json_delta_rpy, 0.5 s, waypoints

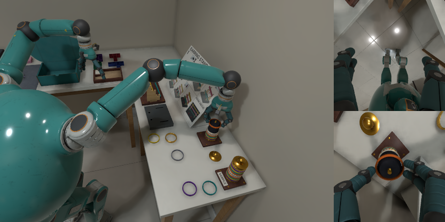R 484 -605 127, 0 1 -100, -1 100 1, 54, tips 0 -36 146, 12 35 147, -12 35 147. L 439 80 190, 0 0 -100, 0 -100 0, 126, tips 0 75 145, 12 -74 147, -12 -74 147. Base. Camera -178 -639 758, 67 29 -69, 45 -89 6

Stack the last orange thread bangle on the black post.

{"right": {"position": {"x": 0.2, "y": -0.2, "z": -35.5}, "grip": 0.46, "thumb": {"thumb_x": 0.0, "thumb_y": -2.1, "thumb_z": 0.0}, "index": {"index_x": 0.0, "index_y": 3.0, "index_z": 0.0}, "middle": {"middle_x": 0.0, "middle_y": 2.1, "middle_z": 0.0}}, "left": {"position": {"x": -0.2, "y": -0.1, "z": 0.2}}}
